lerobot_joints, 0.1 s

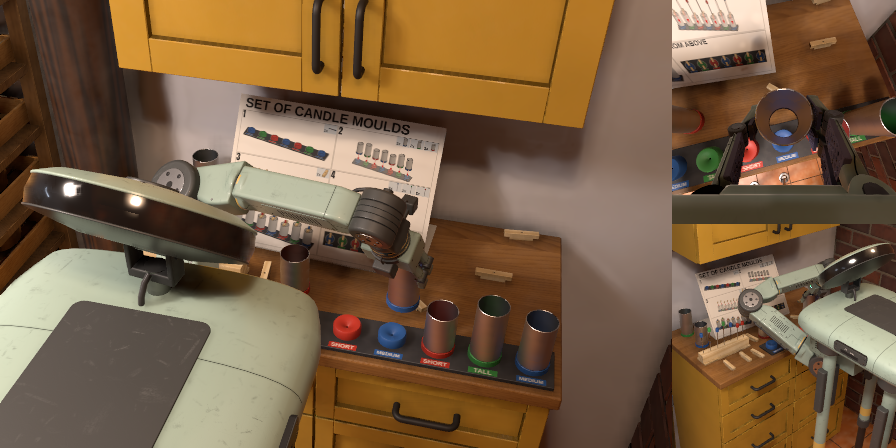R joints -28 113 55 127 86 102 -90, 564 -250 148, 57 -15 -81, -24 -97 1, 54. Torso joints 609. Camera -478 -339 1017, 78 16 -60, 22 -97 3
{"j1.pos": -27.5, "j2.pos": 113.5, "j3.pos": 54.9, "j4.pos": 127.1, "j5.pos": 86.3, "j6.pos": 102.1, "j7.pos": -89.6, "grip.pos": 45, "t1.pos": 609.4}

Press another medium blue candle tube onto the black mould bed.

{"j1.pos": -27.6, "j2.pos": 113.1, "j3.pos": 52.2, "j4.pos": 130.5, "j5.pos": 83.6, "j6.pos": 103.7, "j7.pos": -92.6, "grip.pos": 34, "t1.pos": 609.9}
